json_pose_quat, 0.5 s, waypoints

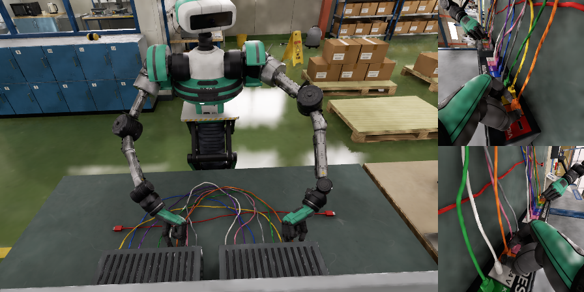R 624 -120 47, 72 4 -69, -17 98 -13, 6, tips 19 33 124, 15 62 126, 7 45 63, -10 43 56, -22 42 51. L 634 277 46, 69 -3 -72, 6 100 2, 6, tips 20 -31 124, 16 -60 125, 7 -45 63, -10 -43 56, -22 -42 51. Base. Camera 1079 38 795, -81 0 -59, 2 100 -3
{"right": {"position": [0.624, -0.120, 0.047], "rotation": [0.393, -0.106, 0.913, -0.025], "gripper": 0.006, "thumb": [0.019, 0.033, 0.124], "index": [0.015, 0.062, 0.126], "middle": [0.007, 0.045, 0.063], "ring": [-0.010, 0.043, 0.056], "little": [-0.022, 0.042, 0.051]}, "left": {"position": [0.634, 0.277, 0.046], "rotation": [0.373, 0.032, 0.927, -0.002], "gripper": 0.006, "thumb": [0.020, -0.031, 0.124], "index": [0.016, -0.060, 0.125], "middle": [0.007, -0.045, 0.063], "ring": [-0.010, -0.043, 0.056], "little": [-0.022, -0.042, 0.051]}, "base": [0.000, 0.000, 0.000]}

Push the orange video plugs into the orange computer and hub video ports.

{"right": {"position": [0.626, -0.120, 0.045], "rotation": [0.393, -0.104, 0.913, -0.029], "gripper": 0.000, "thumb": [0.018, 0.068, 0.107], "index": [0.023, 0.024, 0.106], "little": [-0.021, 0.042, 0.050]}, "left": {"position": [0.643, 0.279, 0.042], "rotation": [0.373, 0.028, 0.927, 0.000], "gripper": 0.000, "thumb": [0.020, -0.065, 0.108], "index": [0.022, -0.028, 0.108], "little": [-0.021, -0.041, 0.052]}}
